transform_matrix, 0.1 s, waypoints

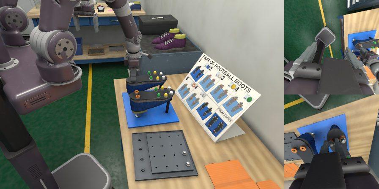R 444 -140 184, 0 0 -100, 64 77 0, 24. L 370 138 390, 0 0 -100, 57 -82 0, 94. Base. Camera -140 -749 724, 58 53 -62, 69 -72 3
right matrix: -0.769 0.639 -0.002 0.444 0.639 0.769 0.004 -0.140 0.004 0.002 -1.000 0.184; gripper: 0.024
left matrix: 0.821 0.572 0.000 0.370 0.572 -0.821 -0.001 0.138 -0.001 0.000 -1.000 0.390; gripper: 0.094
base: 0.000 0.000 0.000

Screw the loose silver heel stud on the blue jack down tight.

right matrix: -0.763 0.646 -0.001 0.443 0.646 0.763 0.004 -0.140 0.003 0.003 -1.000 0.184; gripper: 0.000
left matrix: 0.821 0.571 0.001 0.370 0.571 -0.821 0.002 0.138 0.003 -0.001 -1.000 0.391
